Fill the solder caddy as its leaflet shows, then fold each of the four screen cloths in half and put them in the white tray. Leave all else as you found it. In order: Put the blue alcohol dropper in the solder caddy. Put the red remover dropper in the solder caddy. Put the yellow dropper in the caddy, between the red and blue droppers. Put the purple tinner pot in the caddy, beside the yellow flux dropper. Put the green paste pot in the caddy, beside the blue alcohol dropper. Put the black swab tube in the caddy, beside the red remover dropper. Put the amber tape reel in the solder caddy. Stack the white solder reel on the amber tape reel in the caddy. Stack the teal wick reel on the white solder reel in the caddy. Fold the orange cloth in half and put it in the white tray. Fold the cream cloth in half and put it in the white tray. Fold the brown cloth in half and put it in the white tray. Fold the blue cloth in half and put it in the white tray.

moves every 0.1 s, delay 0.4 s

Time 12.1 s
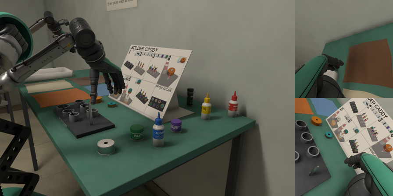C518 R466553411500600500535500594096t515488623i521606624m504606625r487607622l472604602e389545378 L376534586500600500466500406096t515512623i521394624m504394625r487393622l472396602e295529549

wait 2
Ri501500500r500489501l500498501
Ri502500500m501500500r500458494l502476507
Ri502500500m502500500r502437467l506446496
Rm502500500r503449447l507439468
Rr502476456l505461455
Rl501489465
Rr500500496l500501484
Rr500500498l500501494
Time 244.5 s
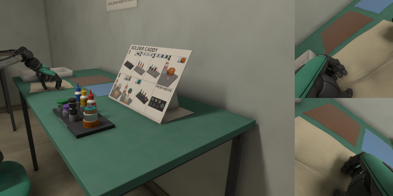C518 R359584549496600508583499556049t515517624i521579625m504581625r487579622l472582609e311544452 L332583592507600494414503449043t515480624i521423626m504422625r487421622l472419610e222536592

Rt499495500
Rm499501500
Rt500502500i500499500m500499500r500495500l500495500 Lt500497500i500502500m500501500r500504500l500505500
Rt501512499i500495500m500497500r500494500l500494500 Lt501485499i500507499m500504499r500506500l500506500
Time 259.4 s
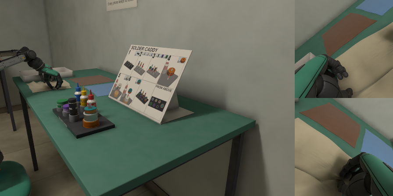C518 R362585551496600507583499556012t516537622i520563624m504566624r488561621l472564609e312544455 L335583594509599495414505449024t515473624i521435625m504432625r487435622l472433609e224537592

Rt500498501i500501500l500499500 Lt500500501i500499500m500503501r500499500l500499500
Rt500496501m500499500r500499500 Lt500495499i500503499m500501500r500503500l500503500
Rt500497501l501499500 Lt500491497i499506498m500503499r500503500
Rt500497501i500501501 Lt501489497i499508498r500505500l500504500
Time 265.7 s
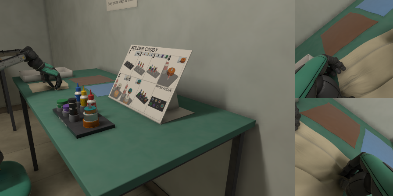C518 R362585551496600507583500556000t516545621i519558624m503559625r488555621l472556609e313544455 L338582596507600494414503449066t515492625i521412626m504412625r487412622l472410609e228536592

Lt501477497i500510499m500507499r500503500l499499498
Li500509499m500509499r500507500l499504498
Lt500498500i500506499m500510499r500510500l500508498
Lt499503501i500503500m500508500r500510500l500508499
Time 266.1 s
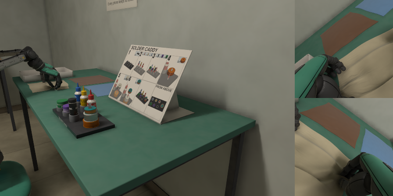C518 R362584551496600507583499556000t516545621i519558624m503559625r488555621l472556609e313544455 L338583596507600494414503449057t515487624i521416626m504415625r487416622l473418611e228536592

Lt499504501m500505500r500505500l500504500
Lt499508501i500497500m500500501r500499500l500498500
Lt500513502i500493501m500496501r500493500l500493500
Lt500514501i500492500m500495500r500491500l500493500
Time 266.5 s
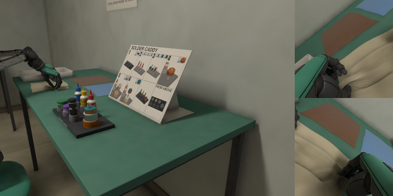C518 R362585551496600507583500556000t516545621i519558624m503559625r488555621l472556609e313544455 L338583596508600494414503449029t516469622i521427625m504423625r487424622l473424609e228536592

Lt500512501i500495500m500495500l500494500
Lt500512501m500495500
Lt500511500m500498500
Lt500510500
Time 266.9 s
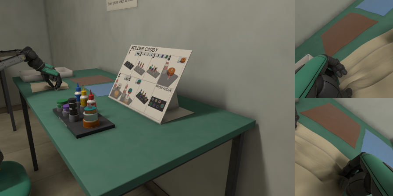C518 R362585551496600507583500556000t516545621i519558624m503559625r488555621l472556609e313544455 L338583596508600494414504449040t515478624i521423625m504423625r487423622l473421609e228536592

Lt500501500r500504500l500503500
Lt500492500i500503500m500501500r500505500l500505500
Lt500483499i500507500m500503500
Lt501476496i500511499m500506499
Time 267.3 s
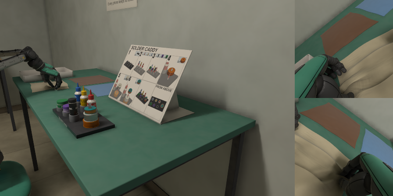C518 R362585551496600507583500556000t516545621i519558624m503559625r488555621l472556609e313544455 L338583596507600494414503449051t515484624i521419625m504418625r487419622l473417609e228536592

Lt501479496r500502500l500501500
Lt501491498i500506499m500506499r500505500l500505500
Lt500502501i500502500m500505500r500507500l500506500
Lt499506502i500500501l500506500
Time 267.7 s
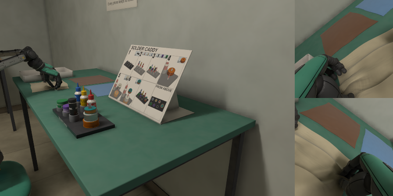C518 R362584551496600507583499556000t516545621i519558624m503559625r488555621l472556609e313544455 L338583596507600494414503449048t515483624i521422625m504419625r487423622l473421609e228536592

Lt499506502i500498501m500503501r500504500
Lt499505502l500502500
Lr500502500l500502500
Lt500502501
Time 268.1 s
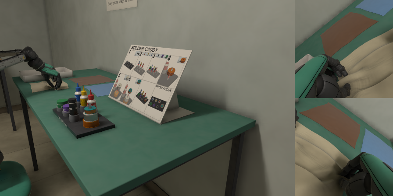C518 R362585551496600507583500556000t516545621i519558624m503559625r488555621l472556609e313544455 L338583596508600494414503449023t516466622i521431624m504424624r487429622l472427609e228536592

Lt500497500i500502500m500504500l500502500
Lt501491498i500506499m500506499r500501500
Lt501486495i500509498m500507498
Lt501490497m500506499r500502500l500502500
Lt501487495i500508498m500507499r500502500
